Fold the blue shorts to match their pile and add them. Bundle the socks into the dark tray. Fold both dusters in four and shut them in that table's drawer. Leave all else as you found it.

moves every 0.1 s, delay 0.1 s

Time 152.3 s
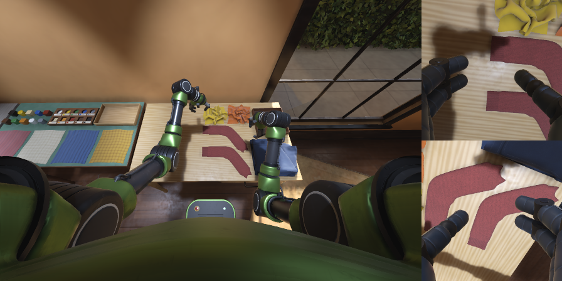C562 R562672360500600509542508410050t500466646i512533646m488533647e557652261 L482672400500597524600500500050t500534646i512467646m488466647e452634302 E500562

R499524499e500525502 L499524499e500524502
R499525499e500525502 L499525499e500524502
R499524499e500525502 L500524499e500524502
R500525499e500525502 L500525499e500524502
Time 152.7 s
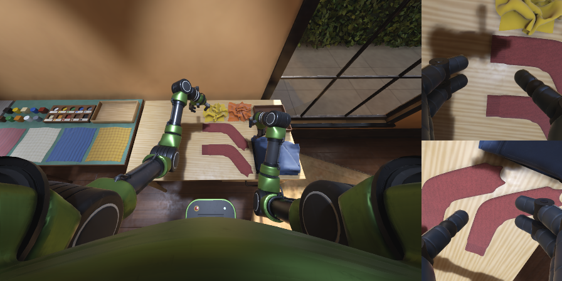C562 R562672360500600509542508410050t500466646i512533646m488533647e557652261 L482672400500597524600500500050t500534646i512467646m488466647e452635302 E500562

R500525499e500525502 L500525499e500524502
R500524499e500525502 L500524499e500524502
R500524499e500525502 L500524499e500524502
R500524499e500525502 L499524498e500524502
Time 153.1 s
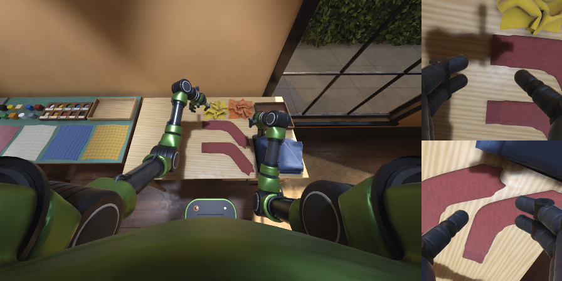C562 R562672360500600509542508410050t500466646i512533646m488533647e557652261 L482673400500597524600500500050t500534646i512467646m488466647e452635302 E500562

R500524499e500525502 L499524498e500524502
R499523499e500525502 L499523499e500524502
R499524499e500525502 L500524499e500524502
R499523499e500525502 L500523499e500524502
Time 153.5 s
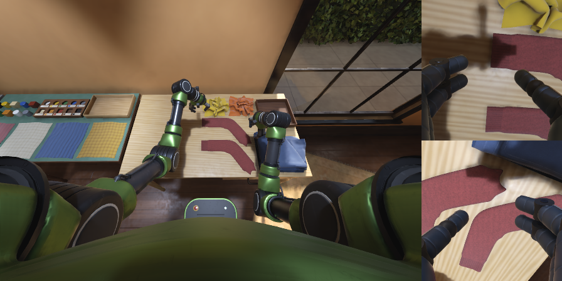C562 R562672360500600509542508410050t500466646i512533646m488533647e557652261 L482672400500597524600500500050t500534646i512467646m488466647e452635302 E500562

R500520499e501525503 L500520499e501524503
R500514499e501521504 L500514499e501519503
R500507499
hold
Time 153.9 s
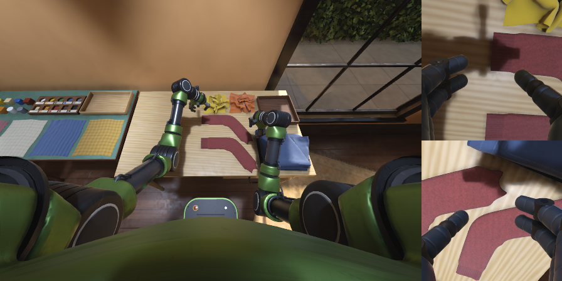C562 R562671360500600509542508410050t500466646i512533646m488533647e557652261 L482671400500597524600500500050t500534646i512467646m488466647e452634302 E500562

hold
hold
R500505499 L501505500498500500500m500501500
R500510500499500501500 L503510501497500500500t500499500
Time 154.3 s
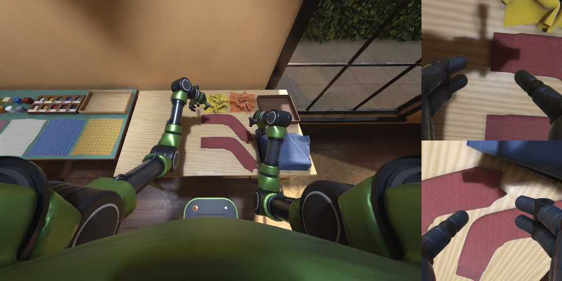C562 R562670360500600509542508410050t500466646i512533646m488533647e557652262 L482670400500597524600500500050t500534646i512467646m488466647e452634303 E500562

R500518502498500501500 L506517504495500500500t500495499i500503500m500504499
R500523503 L509521505494500499500t500498500i500502500m500503500
R500526503498500500500 L509524505492501499500t500495499i500504500m500505499
R499527502498500500500 L508526504492501499500t500500501i500500501m500501500
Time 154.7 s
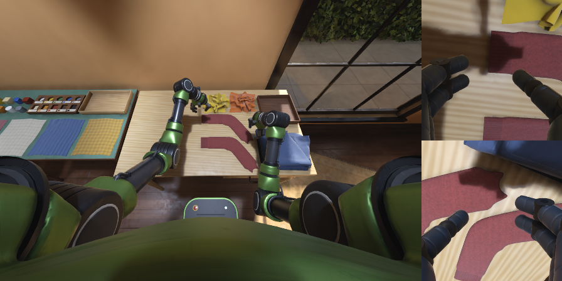C562 R562675361499600507542507410050t500466646i512533646m488533647e557652261 L484676401500598519600500500046t500531645i512468646m488469647e453632306 E500562

R499527501497500500500 L506527504492500499500t500501500i500501500
R500528501497500501500 L505527503492500499500t500501500i500501500m500500501
R500528500 L503527502493500499500
R500527500498500501500 L502527501494500499500
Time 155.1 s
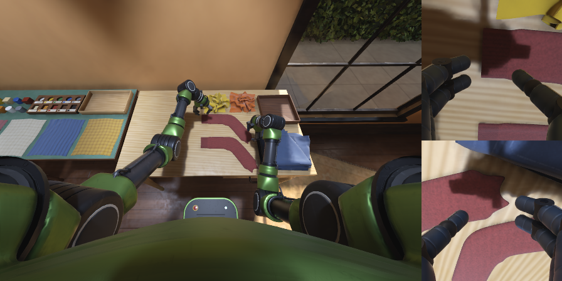C562 R562685362499600504542504410050t500466646i512533646m488533647e557652261 L487685403501600509600499500044t500531645i512469647m488470647e455626312 E500562

R499527499 L500527499
R499527499 L500526499m500500499
R499523499 L500522499
R500518499 L500517499500500500500
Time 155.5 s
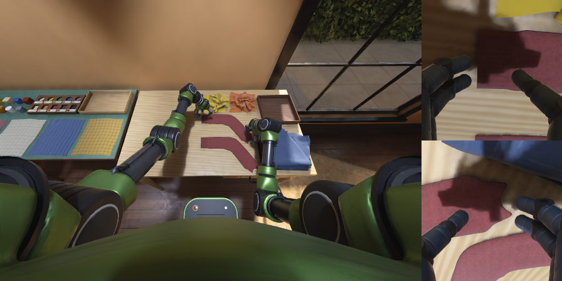C562 R562695362498600502542502409050t500466646i512533646m488533647e557652260 L487695403502600503600498500043t500531645i512470647m488470647e455620318 E500562

R500510499 L499510498
R500505499 L499504498
hold
hold
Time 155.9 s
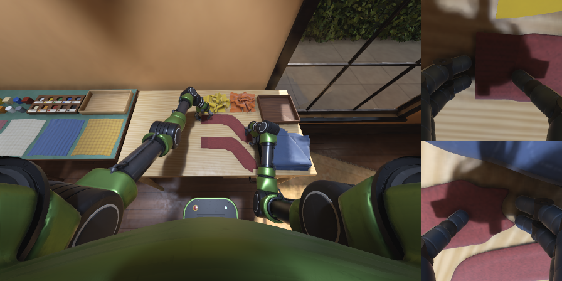C562 R562699362498600502543502410050t500466646i512533646m488533647e557652260 L487699403502600503600498500043t500531645i512470647m488470646e456617320 E500562

Lm500500501
hold
Rt500503499i500499500m500498500 L500500498t500498500i500502500m500501500
R499500500t500508498i500494499m500494499 L501500498t500489497i500509498m500507498
R499500501t500517496i500488498m500488498 Lt500480494i500515496m500514496
R498500502t500526492i500479495m500479495 Lt500478492i500518495m500518495
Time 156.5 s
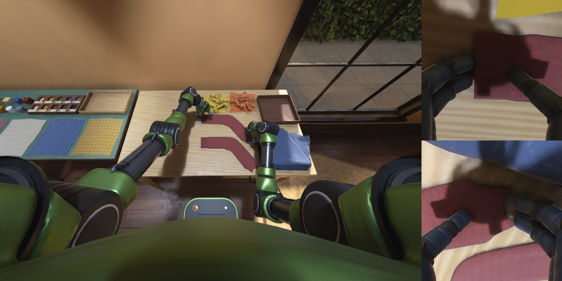C562 R562700362498600502543502410043t500470645i512530646m488530646e557652260 L487700403502600503600498500035t500526644i512474646m488474646e456617320 E500562

R498499502t500526490i500479494m500479494 Lt500507503i500495502m500496502
R498499502t500521491i500481494m500481494 Li500490503m500491503
R499499502500500499500t500509496i500490497m500490497 L500498498t500514506i500490504m500491504
R499499502t500495504i500502502m500502502 L501499498i500497501
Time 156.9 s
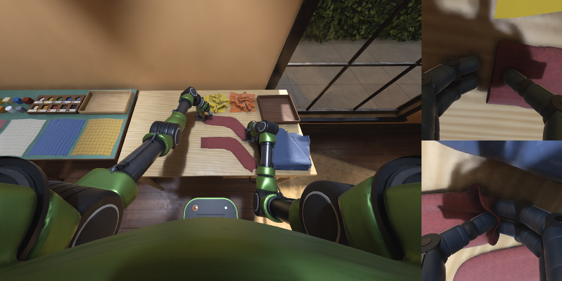C562 R562700363498600502542502409000t500496636i512510641m488510641e557652260 L488700403502600503600498500031t500525645i512476646m488477646e456617320 E500562

R499499502t500485508i500510505m500510505 L502500498t500497499i500503499m500501500
R498499502t500481509i500513505m500513505 L502500498t500490497i500508498m500507498
Rt500487506i500509504m500509504 L503500498500500501500t500482494i500514496m500513496
R499499501i500504502 Lt500474489i500520493m500521493
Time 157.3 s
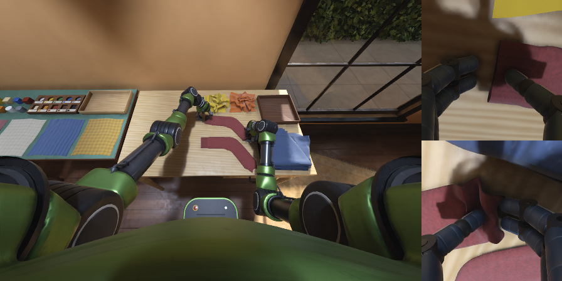C562 R561700364499600501543502410021t500481644i512519646m488519646e557652262 L488700403502600503600498500025t500521644i512479646m488478646e456616320 E500562

R499500501t500501500i500499500m500498500 L502499499i500517494
R499500502499500500500t500510496i500492497m500491497 L502499499t500485493i500514495m500514495
R498500502t500501500i500499499m500498499 L503499498t500515508i500491505m500490505
Rt500509497i500492498m500492498 L503499498500500501500t500512508i500493505m500492505
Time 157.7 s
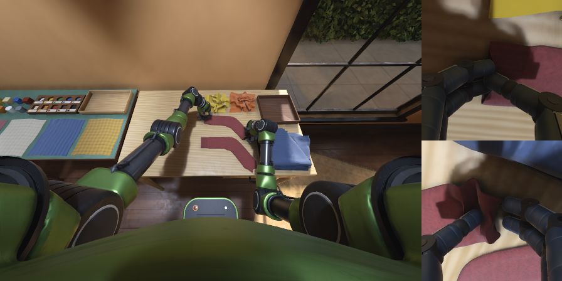C562 R561700365499600501543501409016t500484643i512517645m488517645e557652262 L489700404501600503600499500000t500501636i512495641m488494641e457616321 E500562

R498499501t500518492i500485495m500485494 Lt500504504i500499502m500498502
R499499501t500527485i500477490m500477490 L502498498t500489495i500509497m500509497
R499499502499500499500t500523487i500480491m500480491 L502499498t500478488i500517492m500518492
R498499502t500518490i500483493m500483493 L503499498t500478487i500518491m500518492
